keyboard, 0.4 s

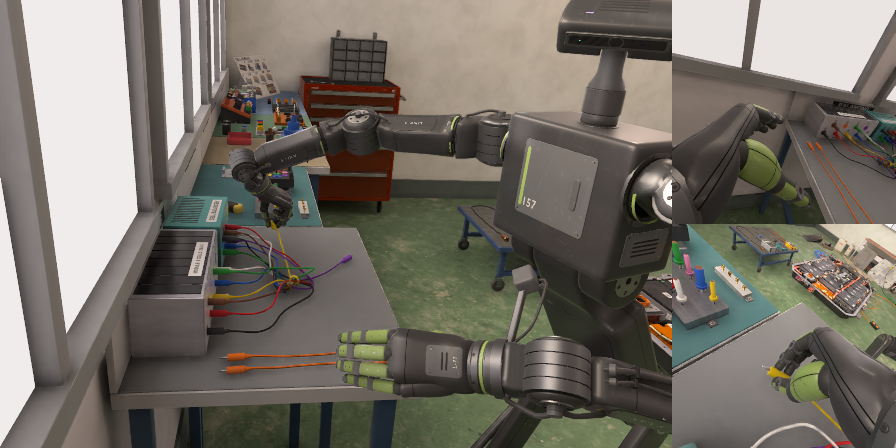R -141 545 1394, -12 97 22, 86 0 51, 7, tips 16 38 125, 22 60 124, 4 61 124, -10 40 66, -21 39 60. L 90 411 621, -34 53 77, 94 23 26, 96, tips 15 12 123, 21 -106 124, 4 -106 125, -13 -107 122, -28 -104 102. Base. Camera 602, 2 36 93, 100 -6 0

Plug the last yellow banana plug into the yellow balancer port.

R> a24 r8 w1 i1 q7 j1 x7
